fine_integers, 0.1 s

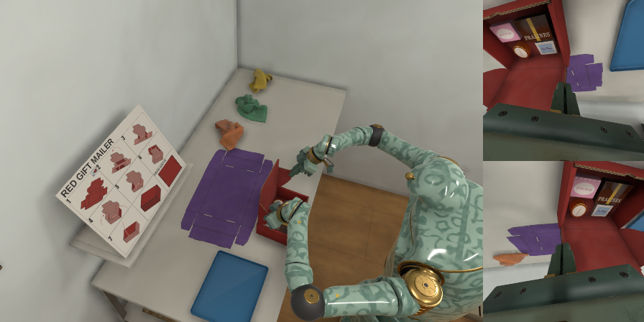R 613 -117 168, 53 23 -81, -40 92 0, 2. L 607 121 167, 54 -20 -82, 36 93 0, 2. Base. Camera 347 818 1296, 32 -59 -74, -88 -47 0
61251,-11653,16807,-5189,24775,1684,204,60740,12135,16709,4589,24928,-1446,226,0,0,0

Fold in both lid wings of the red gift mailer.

61127,-10820,16651,-3020,25168,958,33,60531,11220,16555,2628,25297,-806,21,-6,18,-1
